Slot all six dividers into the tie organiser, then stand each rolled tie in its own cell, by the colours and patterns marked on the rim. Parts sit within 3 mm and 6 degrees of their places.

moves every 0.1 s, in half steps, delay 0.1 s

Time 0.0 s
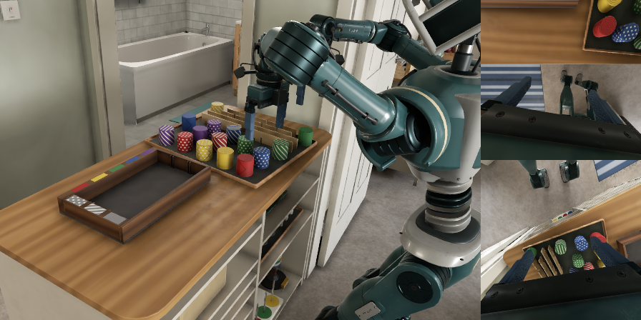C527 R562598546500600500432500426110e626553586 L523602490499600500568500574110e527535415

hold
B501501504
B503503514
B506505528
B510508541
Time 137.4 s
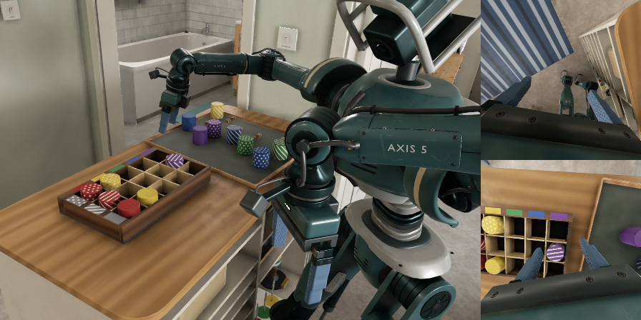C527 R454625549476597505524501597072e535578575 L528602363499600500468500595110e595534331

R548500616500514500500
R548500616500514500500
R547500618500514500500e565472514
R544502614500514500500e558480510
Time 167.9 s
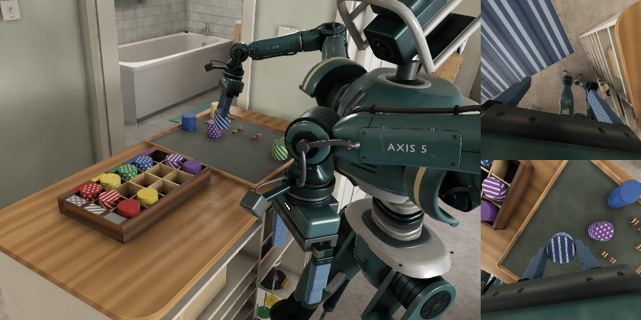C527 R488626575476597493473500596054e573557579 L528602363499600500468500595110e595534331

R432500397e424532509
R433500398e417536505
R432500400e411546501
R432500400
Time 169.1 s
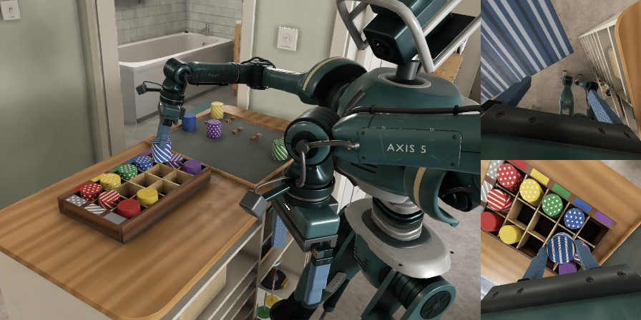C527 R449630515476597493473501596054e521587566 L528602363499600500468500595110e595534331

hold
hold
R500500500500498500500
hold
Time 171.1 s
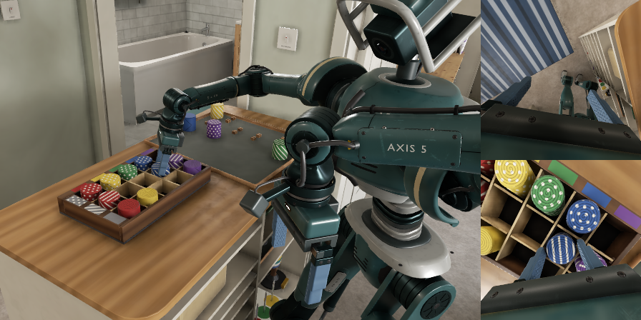C527 R449649515476597492473501596062e522592566 L528602363499600500468500595110e595534331

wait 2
R500478500
R500454500
R501432503
R505422511500500500510
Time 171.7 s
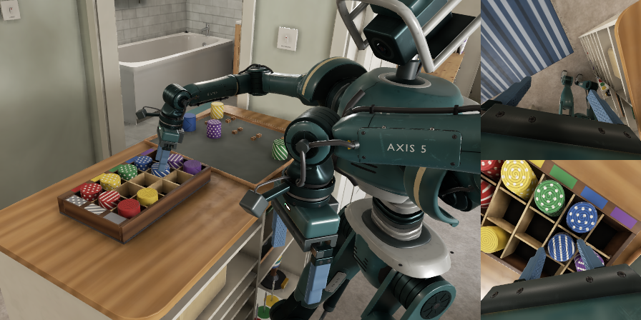C527 R449640515476597492473501596062e522589566 L528602363499600500468500595110e595534331

R512418532500502500500
R521428555
R531456583500504500500
R538480602500506500500
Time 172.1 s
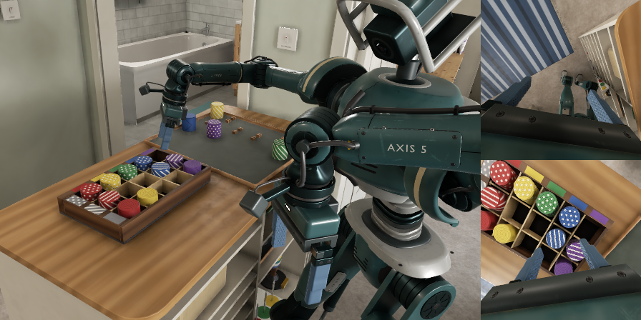C527 R453626526476597493474501597072e529582572 L528602363499600500468500595110e595534331

R543494613501506498500
R543498615501506498500
R542500614500506500500e579450522
R542500614500506500500
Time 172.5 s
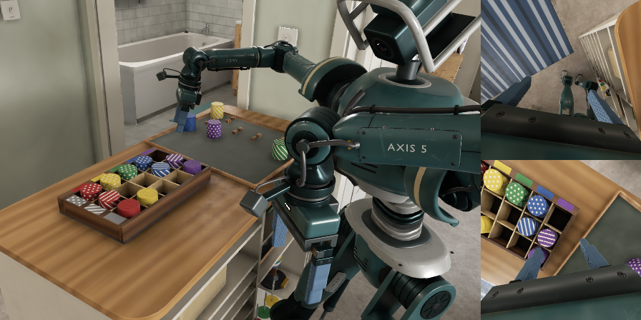C527 R461625548476597494478500598072e547570579 L528602363499600500468500595110e595534331

R542500614498508499500
R543502615500508500500
R543502615500506500500
R543500615500506500500
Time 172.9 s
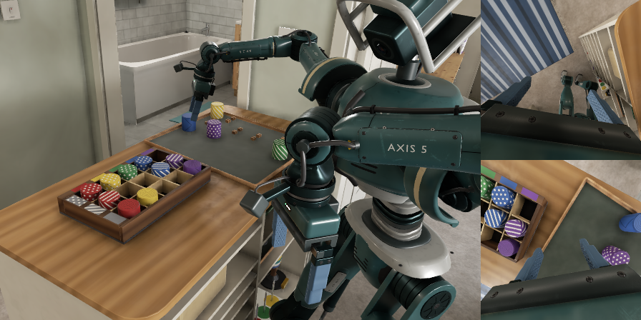C527 R470625573475597495483501599072e560562580 L528602363499600500468500595110e595534331

R542500614500506500500
R543502613500506500500e526500501
R541516601501506498500
R533532587
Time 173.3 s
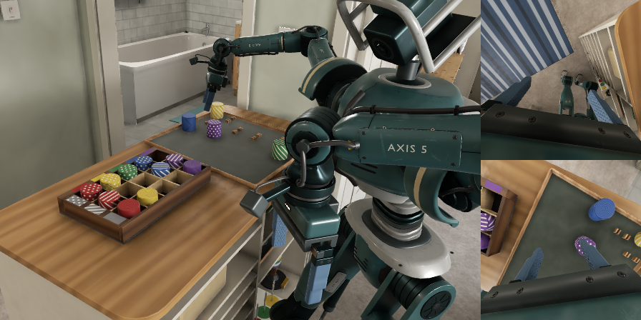C527 R480627600475597496488501599072e565561580 L528602363499600500468500595110e595534331

R522552560502502501500
R511564531502502501500
R504558512
R501544503
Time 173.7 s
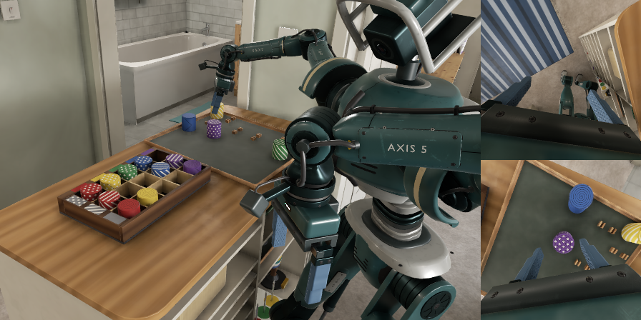C527 R483639608475597497489501599072e563564581 L528602363499600500468500595110e595534331

R500524500
hold
hold
hold
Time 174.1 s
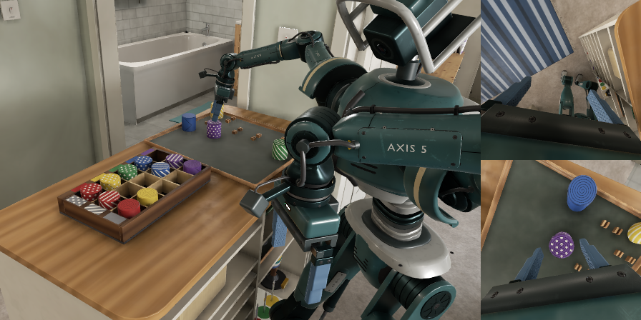C527 R483642608475597497490500599072e563564581 L528602363499600500468500595110e595534331

R500514500
R500528500
R500534500
R500530500
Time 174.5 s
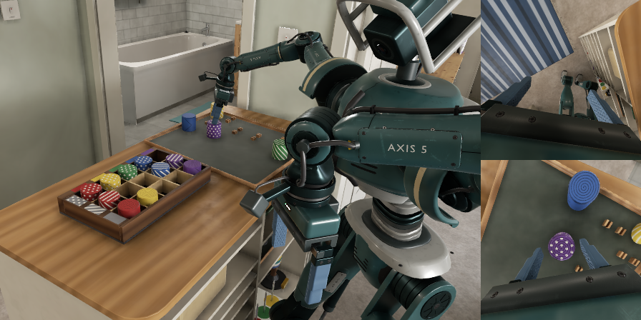C527 R483647608475597497490500599072e561566581 L528602363499600500468500595110e595534331

R500518500
hold
hold
R501498498500500500477
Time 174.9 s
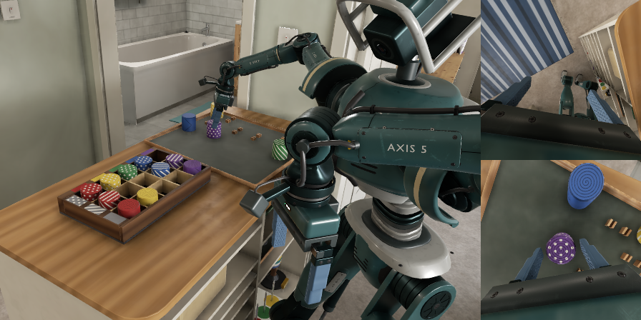C527 R483649608475597497490500599072e560566581 L528602363499600500468500595110e595534331

hold
R500500500
hold
hold
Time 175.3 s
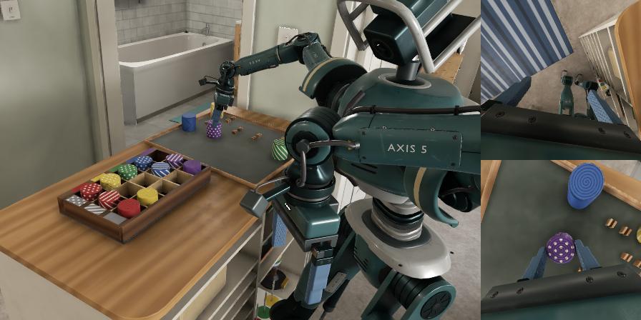C527 R483649608475597497490500599054e561566581 L528602363499600500468500595110e595534331

hold
R500500500500500500494
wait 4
R500480500
R500458500
R500436500e520488499
R498422499e520488499
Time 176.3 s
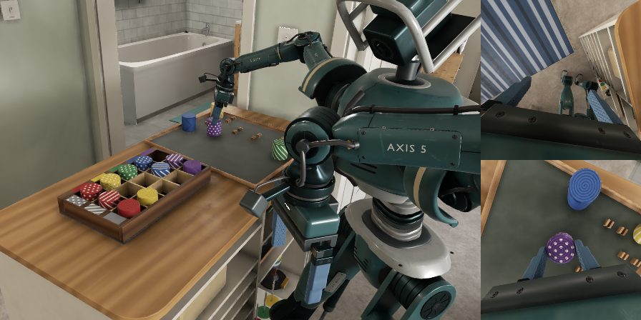C527 R483641608475597497489500599054e563564581 L528602363499600500468500595110e595534331

R489422483e516488498
R479432462500498500500
R461458433500494500500
R444486410500492500500
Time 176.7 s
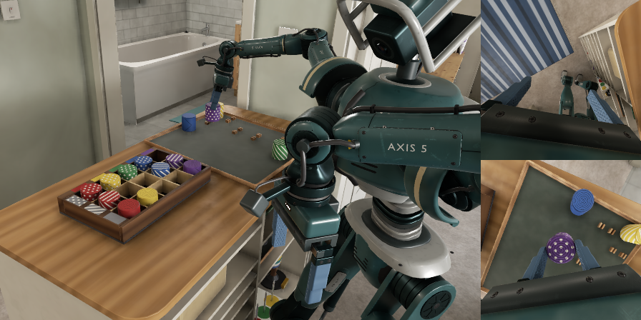C527 R480627603475597497489500599054e564562580 L528602363499600499468500595110e595534331

R438500399500492500500
R439500397500494500500
R441500398500494500500
R441500398497492501500
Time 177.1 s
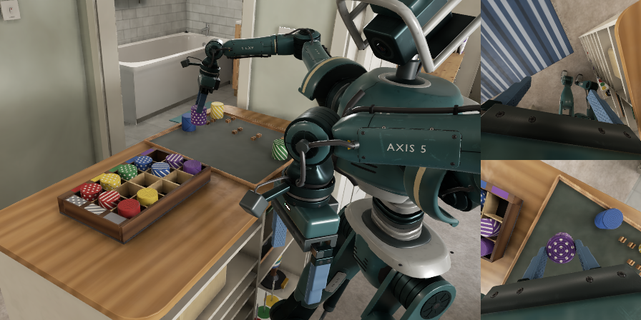C527 R467626581476597496483500599054e555565580 L528602363499600500468500595110e595534331

R441500398497492501500
R441500398500492500500
R441500398500492500500
R438500399499494502500
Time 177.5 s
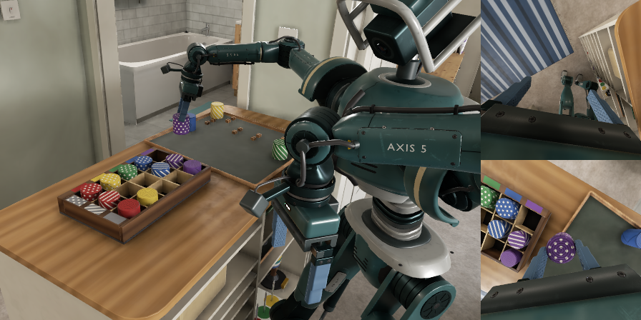C527 R453626556476597493477501597054e540574577 L528602363499600499468500595110e595534331

R442504406499494502500
R452510417500494500500
R469522446
R487530477
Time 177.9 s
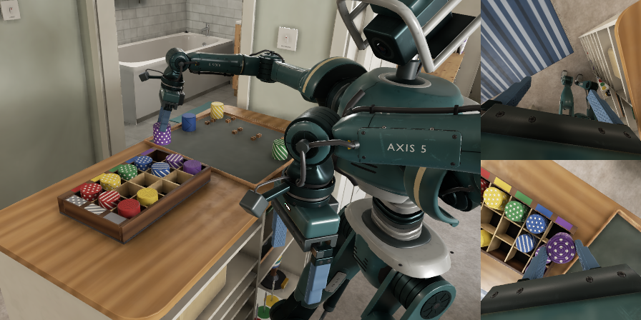C527 R444628539476597492473501596054e526584570 L528602363499600500468500595110e595534331

R496522495
R500508500
hold
hold
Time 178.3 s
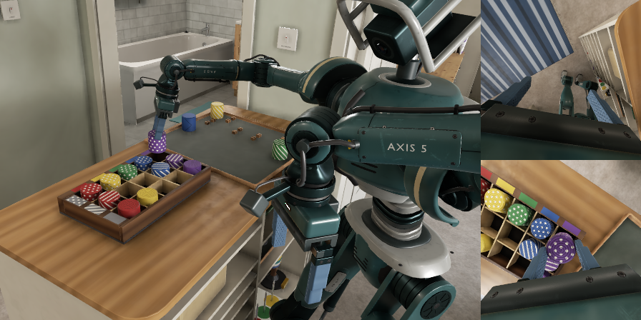C527 R443631538476597492473501596054e526585570 L528602363499600500468500595110e595534331

R502518501
R502538501
R500550500
R500552500e500502500
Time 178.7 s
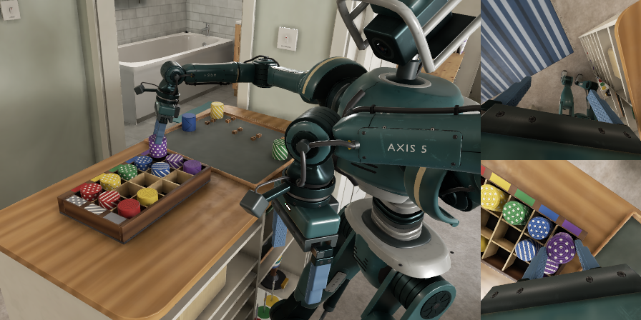C527 R443640538476597492473501596054e527586570 L528602363499600500468500595110e595534331

R500548500
R499540502
R500532500
R500520500
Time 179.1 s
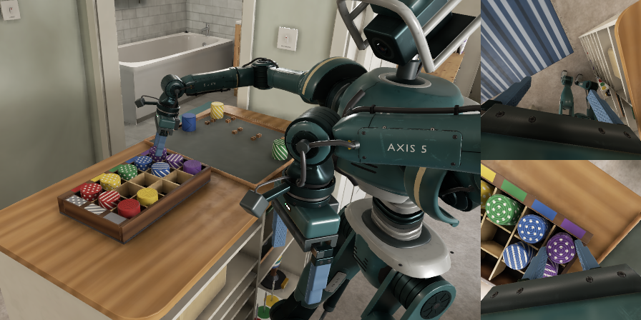C527 R443648538476597492473501596054e526587570 L528602363499600500468500595110e595534331

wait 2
R500502500
hold
R500502500500500500510
R500502500500500500508
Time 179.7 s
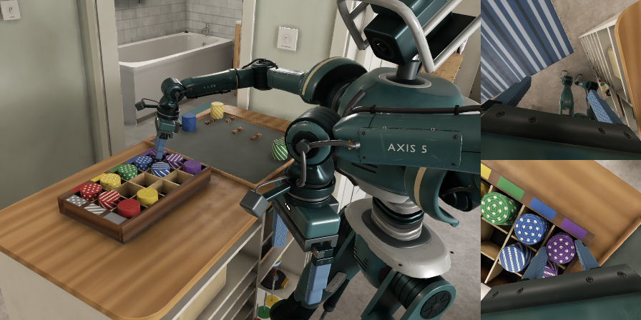C527 R443648538476597492473501596057e526587570 L528602363499600500468500595110e595534331

hold
hold
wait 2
R500480500
R500456500
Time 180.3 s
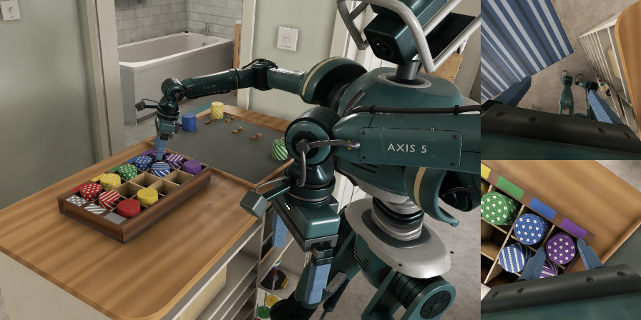C527 R443648538476597492473501596062e526587570 L528602363499600500468500595110e595534331

R501434503
R503422509500502500510
R506422531499510502500
R508428556499518502500
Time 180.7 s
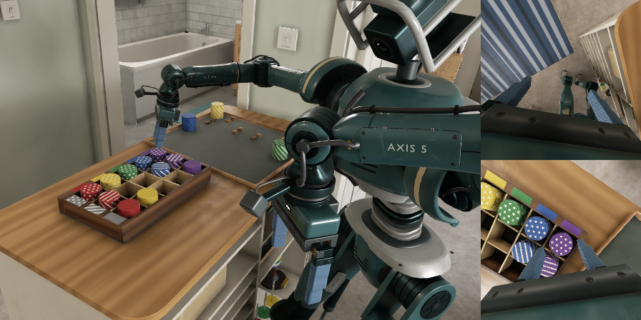C527 R443634540476597493475501597071e528583571 L528602363499600500468500595110e595534331

R514454584499526504500
R518478606499532504500
R522494615501534506500
R521498617501534506500
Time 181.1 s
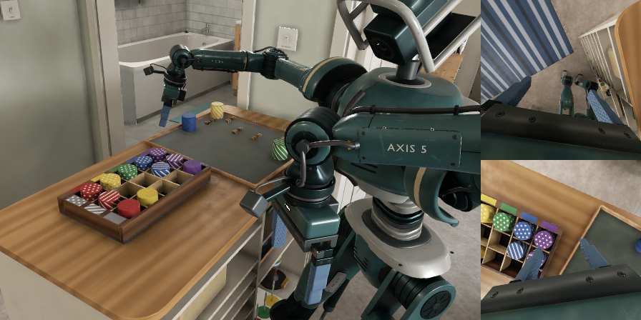C527 R447625562471596498498501600072e537576576 L528602363499600500468500595110e595534331

R521500620501536506500
R521500620500536507500
R522502618503536507500
R522500618503536507500
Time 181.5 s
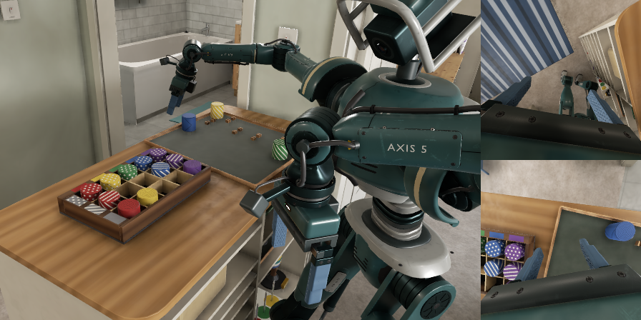C527 R451626588467594507525501597072e545571579 L528602363499600500468500595110e595534331

R521500620503536507500e509500504
R523502621504536505500
R520516607504532505500
R518534589502528504500
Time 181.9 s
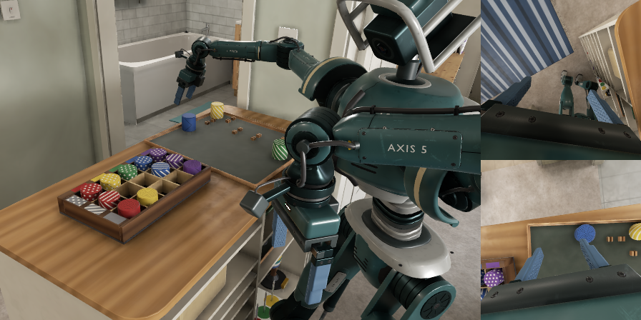C527 R456627613467593517549501587072e545571579 L528602363499600500468500595110e595534331

R511552560503518502500
R505562532502510501500
R503556514
R501544503
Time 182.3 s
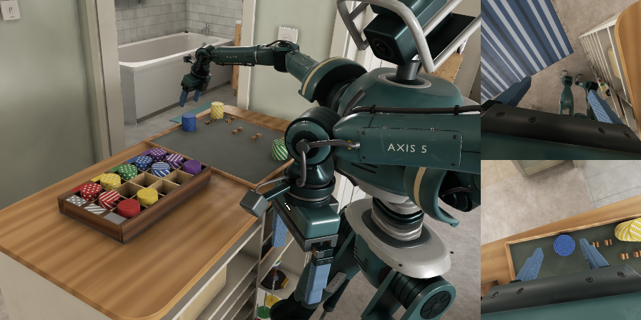C527 R457637622468592521557501582072e542574578 L528602363499600500468500595110e595534331

R500522500
hold
R501500498
hold
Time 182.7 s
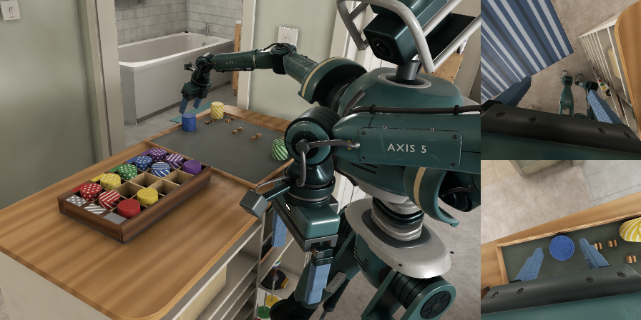C527 R457642622468592521557501582072e542575578 L528602363499600500468500595110e595534331

hold
R497514501
R497528501
R497534501
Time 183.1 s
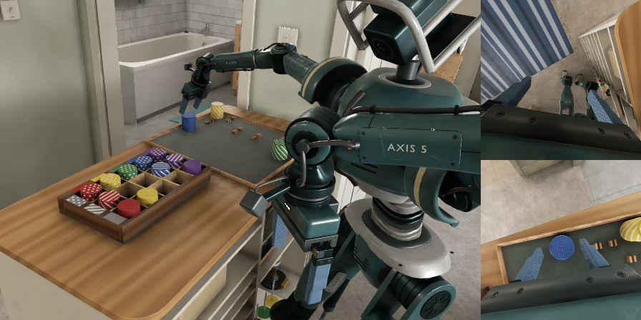C527 R457643622468592521557501582072e541576577 L528602363499600500468500595110e595534331

R499530502
R500516500
R500506500
hold
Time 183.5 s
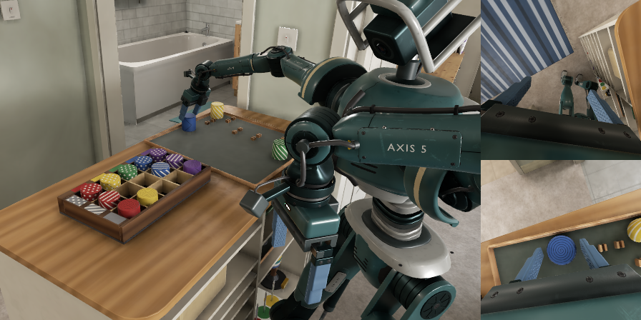C527 R457649622468592521557501582072e540577577 L528602363499600500468500595110e595534331

R500500500500500500477
hold
hold
hold
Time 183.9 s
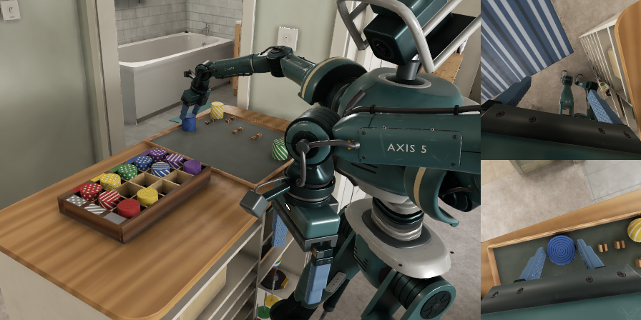C527 R457649622468592521557501582054e540577577 L528602363499600500468500595110e595534331

hold
hold
R500500500500500500494
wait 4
R500478500
R500454500
R500430500
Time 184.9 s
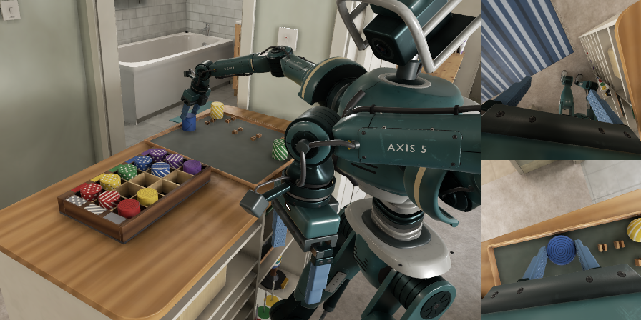C527 R457644622468592521557501582054e541576577 L528602363499600500468500595110e595534331

R501420496
R502422472500494500500
R502434443500486500500
R504462411500480500500
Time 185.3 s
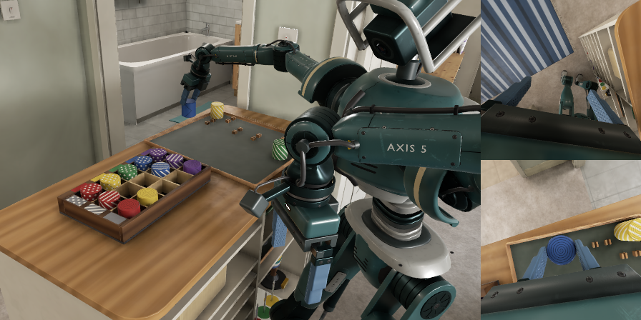C527 R457628616467592520553501585054e546570579 L528602363499600500468500595110e595534331

R504488385500476500500e543476507
R506502372498472499500
R505502374498472499500
R506502372498472499500
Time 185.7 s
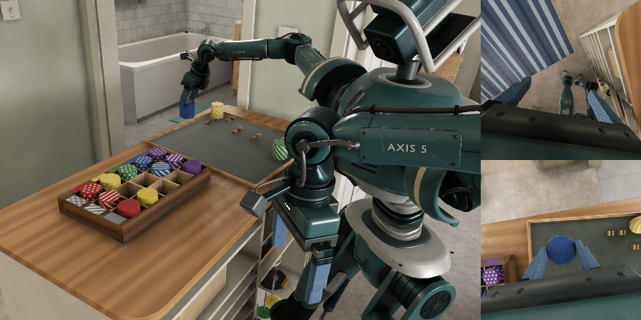C527 R458626594464592515538500592054e554566580 L528602363499600500468500595110e595534331

R504502371498472499500
R505502374498472499500
R504502371499470502500
R506500372499472502500
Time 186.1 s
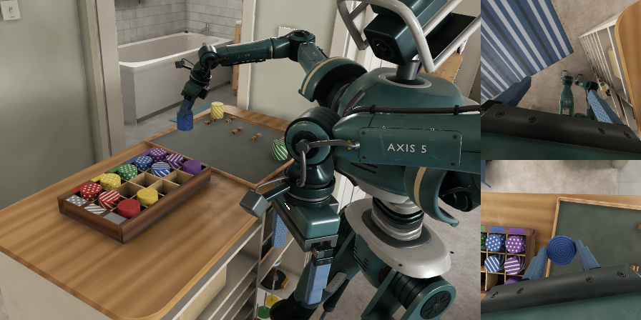C527 R460626563461592505515500599054e554565580 L528602363499600500468500595110e595534331

R507498375498472499500
R506500372498472499500
R506502372500472500500
R506502372500472500500
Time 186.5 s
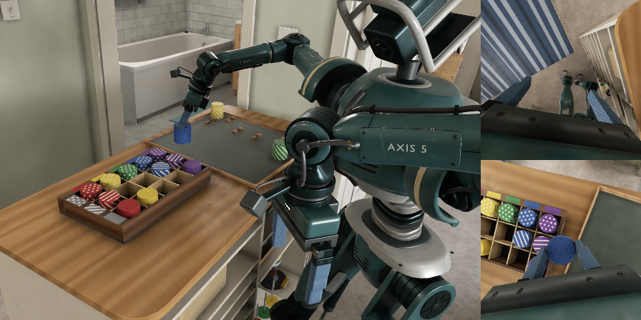C527 R462626536461592497495501600054e546570579 L528602363499600500468500595110e595534331

R508500373498472499500
R505502384498474499500
R507510396500478500500
R504522433500486500500
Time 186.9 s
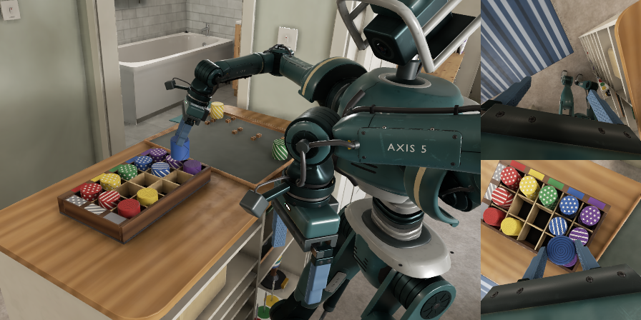C527 R464627511463592490476501597054e533580574 L528602363499600500468500595110e595534331

R501530469499492502500
R500524493
hold
hold
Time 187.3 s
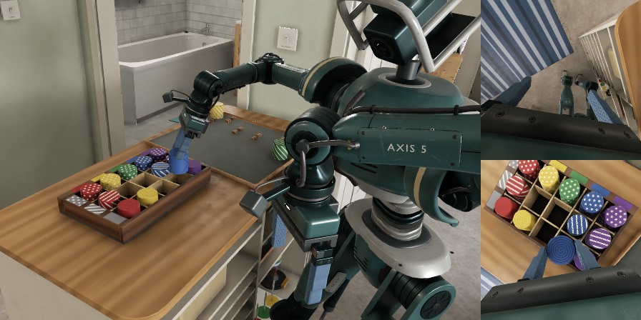C527 R464631506462592488473501596054e531583573 L528602363499600500468500595110e595534331

hold
R500518500
R500536500
R500550500
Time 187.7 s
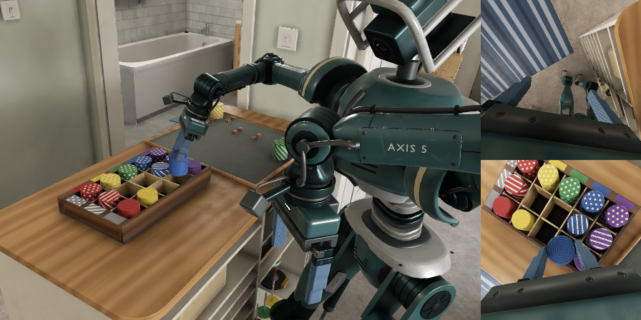C527 R464636506462592488473501596054e531583573 L528602363499600500468500595110e595534331

R500552500
R500550500
R500544500
R500530500
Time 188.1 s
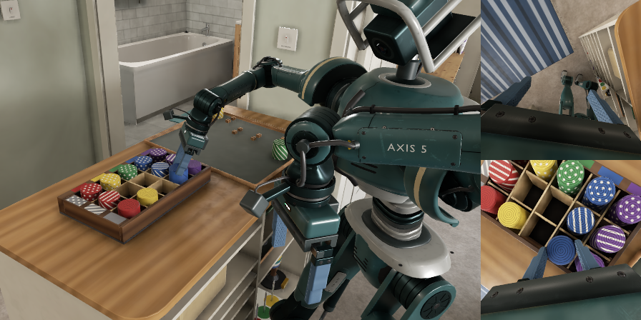C527 R464646506462592488473501596054e530586572 L528602363499600500468500595110e595534331

R500520500e497500498
R500508500e497492501
Re498498499
hold
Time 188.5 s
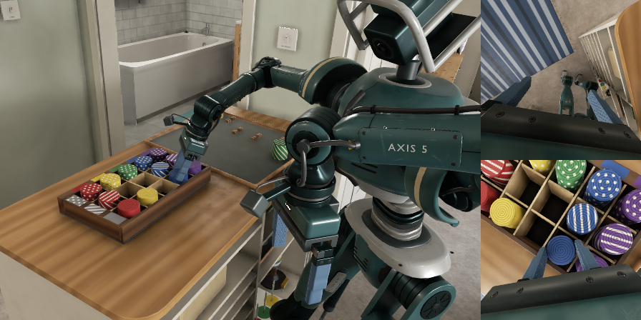C527 R464648506462592488473501596054e530586572 L528602363499600500468500595110e595534331

hold
R500502500500500500510
R500502500500500500508
hold
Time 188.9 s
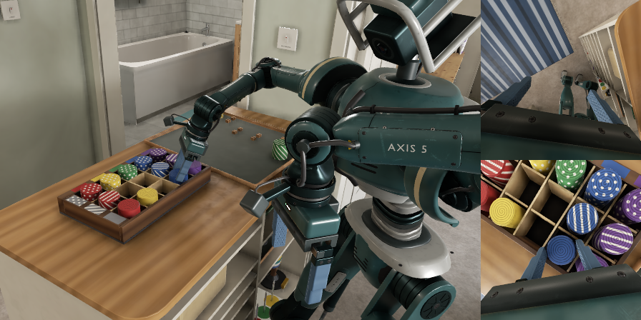C527 R464648506462592488473501596062e530586572 L528602363499600500468500595110e595534331

hold
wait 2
R500478500
R502454501
R503430502500498500500
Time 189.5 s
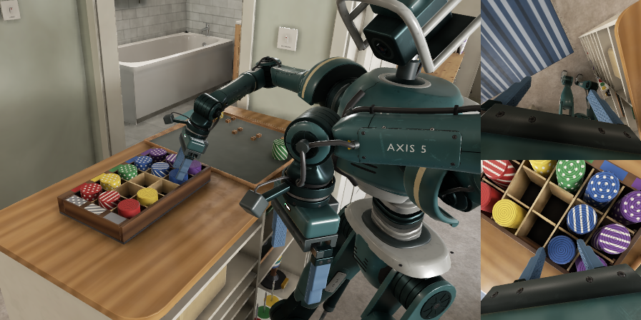C527 R464642506462592488473501596062e530584573 L528602363499600500468500595110e595534331

R509418508500492500510
R529420524499478502500
R553434540499464502500
R569458551498452503500
